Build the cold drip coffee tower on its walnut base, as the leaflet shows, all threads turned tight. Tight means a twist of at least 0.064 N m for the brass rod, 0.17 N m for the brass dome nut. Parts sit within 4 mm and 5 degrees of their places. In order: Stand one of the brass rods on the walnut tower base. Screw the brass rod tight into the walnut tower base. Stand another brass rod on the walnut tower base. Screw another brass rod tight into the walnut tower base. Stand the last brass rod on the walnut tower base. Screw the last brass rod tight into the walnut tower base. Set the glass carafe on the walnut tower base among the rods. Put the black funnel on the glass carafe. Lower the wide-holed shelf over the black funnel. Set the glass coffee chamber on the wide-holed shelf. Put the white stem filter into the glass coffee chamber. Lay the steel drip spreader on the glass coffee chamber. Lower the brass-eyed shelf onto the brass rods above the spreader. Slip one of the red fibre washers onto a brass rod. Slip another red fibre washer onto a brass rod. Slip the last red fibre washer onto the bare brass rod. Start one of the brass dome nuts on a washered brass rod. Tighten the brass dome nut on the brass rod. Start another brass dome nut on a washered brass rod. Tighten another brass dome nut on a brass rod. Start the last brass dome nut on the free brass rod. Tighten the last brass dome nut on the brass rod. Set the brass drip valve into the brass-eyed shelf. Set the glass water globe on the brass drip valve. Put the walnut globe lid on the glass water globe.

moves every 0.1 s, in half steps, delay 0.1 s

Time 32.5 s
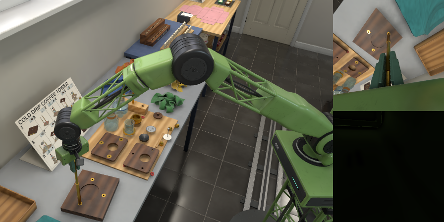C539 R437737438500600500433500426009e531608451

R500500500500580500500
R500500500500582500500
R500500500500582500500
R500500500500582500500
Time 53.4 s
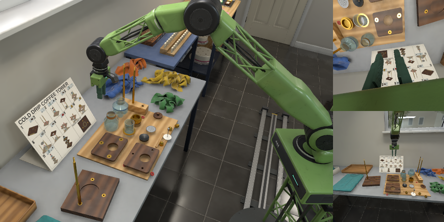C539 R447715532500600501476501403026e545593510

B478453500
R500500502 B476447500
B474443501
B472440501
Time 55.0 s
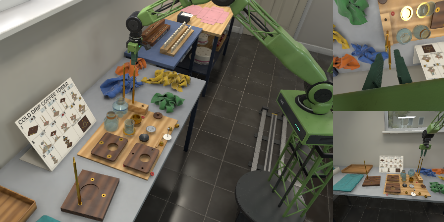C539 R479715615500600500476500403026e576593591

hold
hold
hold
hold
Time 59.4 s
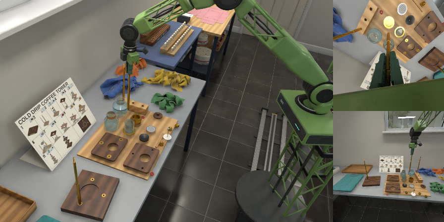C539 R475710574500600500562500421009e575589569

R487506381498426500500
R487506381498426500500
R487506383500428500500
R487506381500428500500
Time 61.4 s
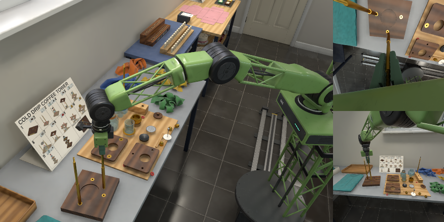C539 R461726451500600500483500598009e565633495

R500520502
hold
R500498502
R500498502
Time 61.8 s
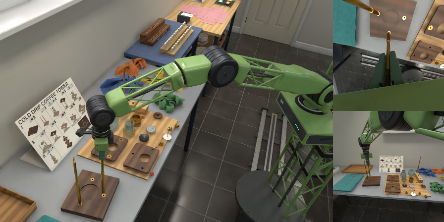C539 R461731450500600500481500598009e564636494

hold
hold
R500510502
R500522504
R500526504
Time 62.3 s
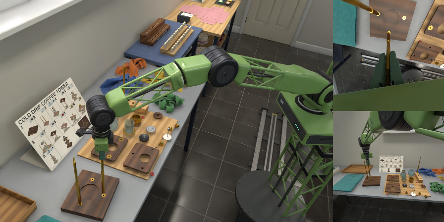C539 R461731450500600500481500598009e564636494

R500520502
R500514500
R500508500
R500502500
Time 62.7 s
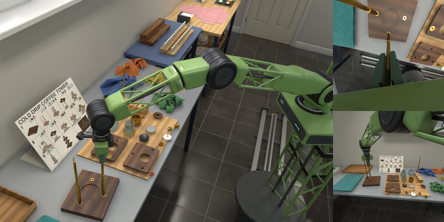C539 R461736451500600500482500598010e563639494

hold
hold
R500498500500534498500
R500498500500568498500
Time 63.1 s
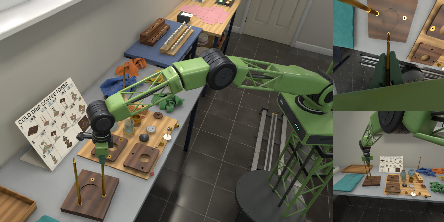C539 R461737451500600500481500598009e563639494

R500498500500580498500
R500498500500582498500
R500498500498582498500
R500498500498582498500
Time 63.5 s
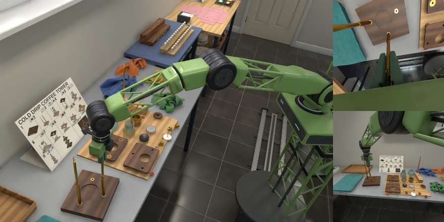C539 R461737451500600500536500593009e563639493

R500498500498582498500
R500498500498582500500
R500498500498582500500
R500498500498582498500
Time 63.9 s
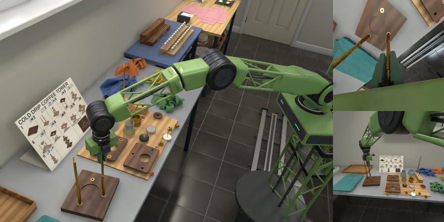C539 R461737451500600500584500555009e563639493

R500498502498582500500
R502498502498582500500
R502498500498582500500
R502498500498580500500
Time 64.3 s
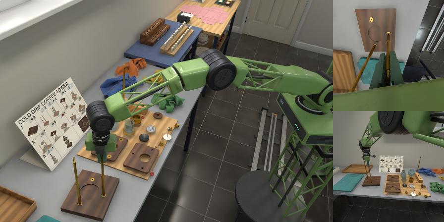C539 R461737451500600500600500496009e563639493

R502498502498580500500
R502498502498582500500
R502498502498582500500
R502498500498582500500
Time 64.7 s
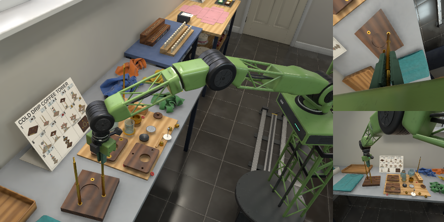C539 R461737451500600500580500439009e563640493

R502498500500582500500
R502498500500582500500
R502498502500580500500
R502498502500580500500
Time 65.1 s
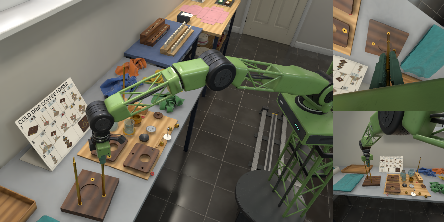C539 R461737451500600500529500404009e563640493

R502498500500582500500
R502498500500582500500
R502498500500582500500
R502498500500582500500
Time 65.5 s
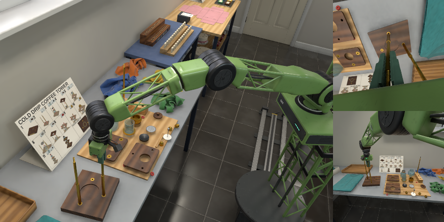C539 R461737451500600500469500405009e563640494

R502498500500582500500
R502498500500580500500
R502498500500580500500
R502498500500582500500
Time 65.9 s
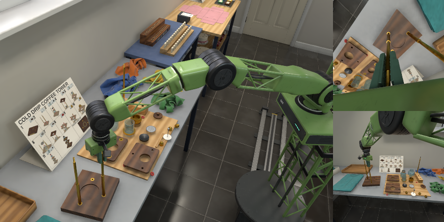C539 R461737451500600500420500440009e563640494

R502498500500582500500
R502498498500582500500
R502498498500582500500
R502498500500580500500
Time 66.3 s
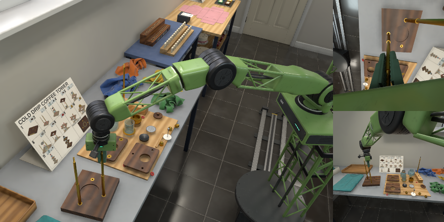C539 R461737451500600500400500490009e563639494

R500498500500580498500
R500498500500582498500
R502498500500582500500
R500498498500576500500
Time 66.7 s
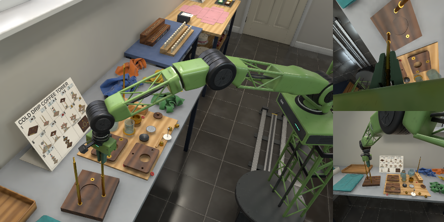C539 R461737451500600500417500556009e563639494

R500498500500548498500
hold
hold
hold
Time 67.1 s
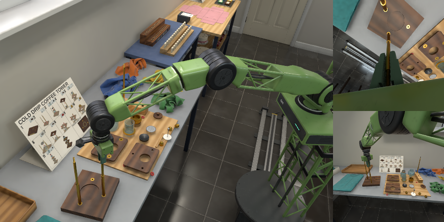C539 R461737451500600500443500582009e563639494

R500500500500500500510
R500500500500500500508
hold
hold
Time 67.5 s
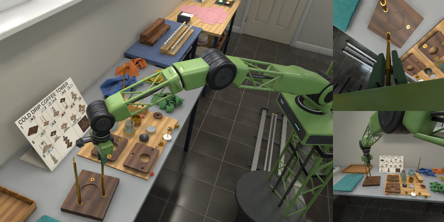C539 R461737451500600500443500582017e563639494

R502500500500482500500
R502500500500448500500
R500500500500426500500
R500502500500420500500
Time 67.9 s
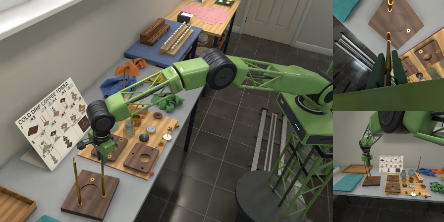C539 R461737451500600500424500565017e563639494

R500500500500420500500
R500500500500418500500
R500500500500418500500
R500500500500418500500
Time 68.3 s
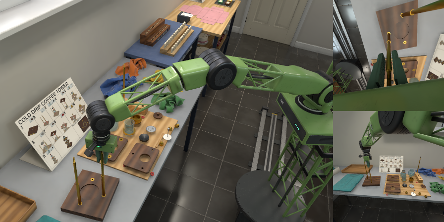C539 R461737451500600500401500517017e563639494

R500498500500418500500
R500500500500420500500
R500502500500420500500
R500500500500418500500
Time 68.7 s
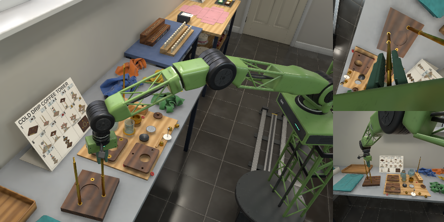C539 R461737451500600500413500450017e563639494

R500500500500418500500
R500500500500420500500
R500500500500420500500
R500500500500418500500
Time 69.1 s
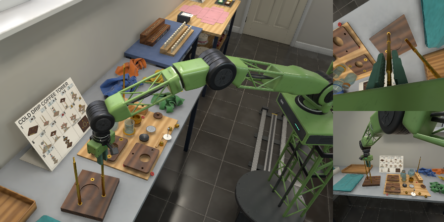C539 R461737451500600500458500409017e563639494

R500500500500418500500
R500500500500418500500
R500500500500418500500
R500500500500420500500
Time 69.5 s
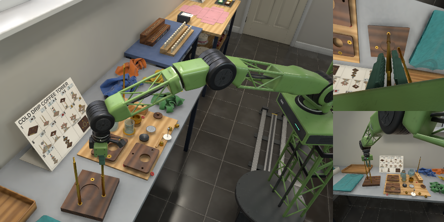C539 R461737451500600500511500401017e563639494

R500500500500420500500
R500500500500418500500
R500500500500418500500
R500500500500418500500
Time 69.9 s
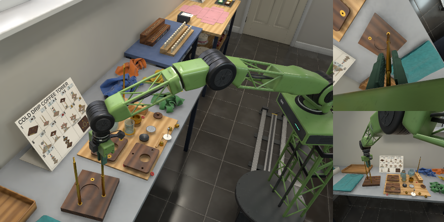C539 R461737451500600500572500430017e563640493

R500500500500420500500
R500500500500420500500
R500500500500418500500
R500500500500418500500
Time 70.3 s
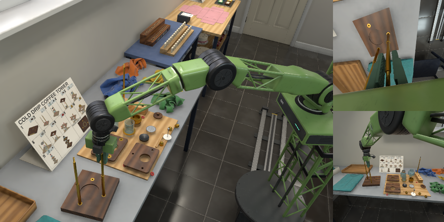C539 R461737451500600500597500477017e563640493

R500500500500420500500
R500500500498420500500
R500498500498418500500
R500498500500418500500
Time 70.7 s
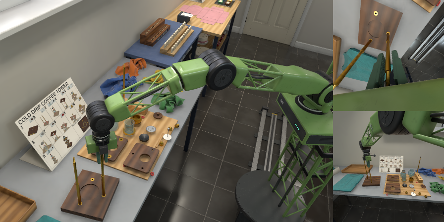C539 R461737451500600500593500537017e563640494

R500500500500418502500
R500502500500418502500
R500500500500420500500
R500500500500420500500
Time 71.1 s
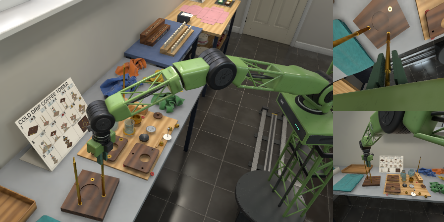C539 R461737451500600500547500588017e563639494

R500502500500418500500
R500498500500418500500
R500500500500438500500
R500500500500470500500
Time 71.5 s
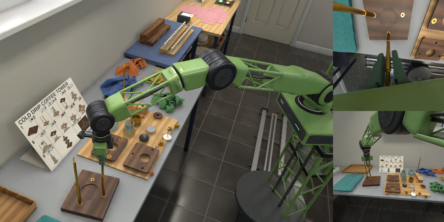C539 R461737451500600500490500599017e563640494

hold
hold
R498502500500500500483
R500500500
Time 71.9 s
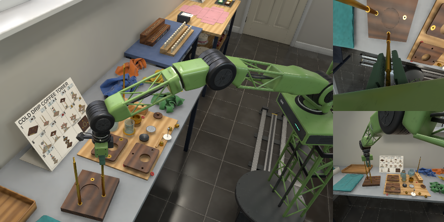C539 R461737451500600500482500598017e563639494

R500500500
hold
hold
hold
R500498500500520500500
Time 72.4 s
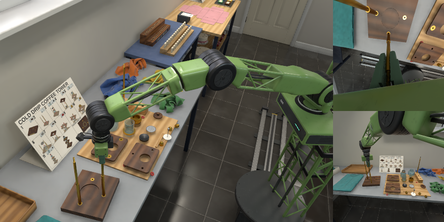C539 R461737451500600500482500598009e563640493

R500498500500552500500
R500498500500574500500
R500498500500580500500
R500498500500580500500
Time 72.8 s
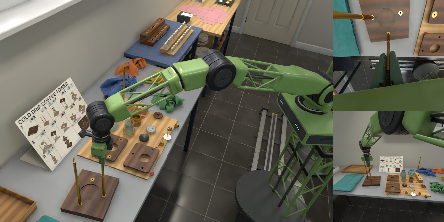C539 R461737451500600500515500599009e563640493

R500498500500582500500
R500498500500582500500
R500498500500580500500
R500498502500580500500
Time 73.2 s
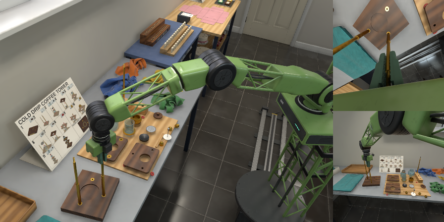C539 R461737451500600500570500572009e563640493

R500498502500582500500
R500498500500582500500
R502498500500582500500
R502498500500582500500
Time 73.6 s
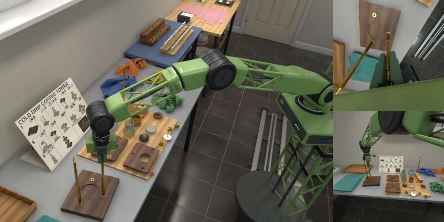C539 R461737451500600500597500526009e563640493

R502498502500582498500
R502498502500580498500
R502498502500580498500
R502498500500582498500
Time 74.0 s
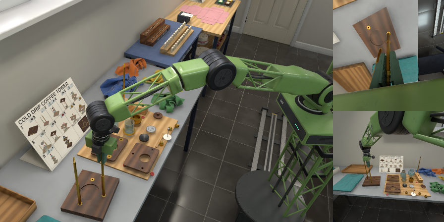C539 R461737451500600500591500459009e563639494

R502498500500582498500
R502498500500582498500
R502498502500582498500
R502498502500580498500
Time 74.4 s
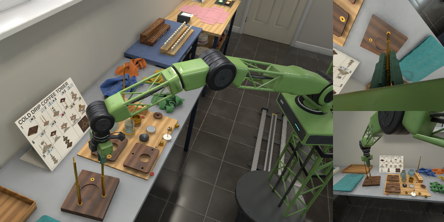C539 R461737451500600500557500418009e563640493

R502498500500580498500
R502498500500582498500
R502498500500582498500
R502498500500582498500
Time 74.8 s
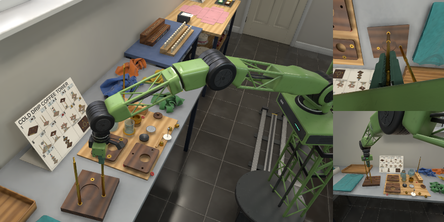C539 R461737451500600500491500400009e563640493

R502498500500580498500
R502498500498580498500
R502498500498582498500
R502498500500582498500
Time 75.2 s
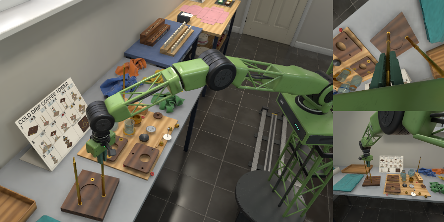C539 R461737451500600500442500419009e563640493

R502498500498582500500
R502498500498582500500
R502500498498580498500
R502498498498580500500
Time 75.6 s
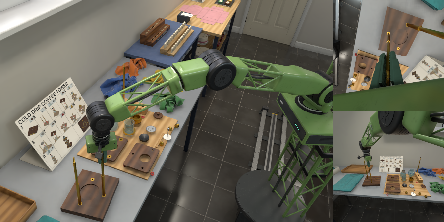C539 R461737451500600500405500468009e563640493

R502498500498582500500
R500498500498582500500
R500500500498582500500
R500500498498582500500
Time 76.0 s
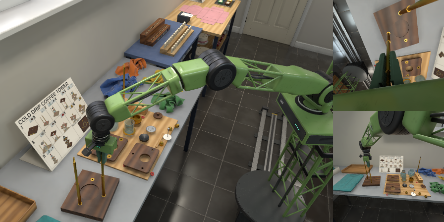C539 R461737451500600500404500528009e563640493

R500498498500580500500
R500498500498562500500
R500498500498530500500
R500498500500508500500
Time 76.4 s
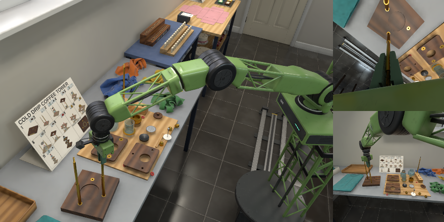C539 R461737451500600500436500577009e563640494

hold
hold
R500498500500500500510
R500498500500500500508
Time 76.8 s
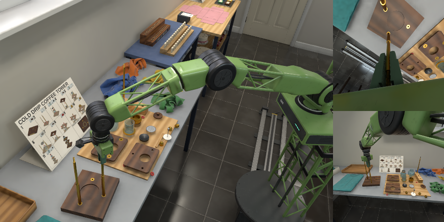C539 R461737451500600500443500582009e563640493

R500500500
hold
R500502500498482500500
R500500500498448500500
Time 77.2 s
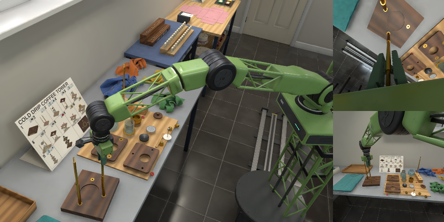C539 R461737451500600500443500582017e563640493

R500500500500426500500
R500500500500420500500
R500500500500418500500
R500500500500418500500
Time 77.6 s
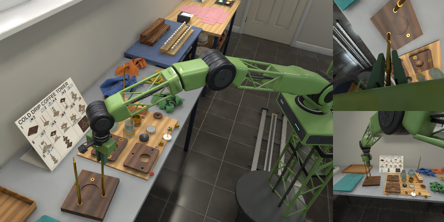C539 R461737451500600500415500553017e563640494

R500500500500418500500
R500500500500418500500
R500498500500420502500
R500500500500420500500
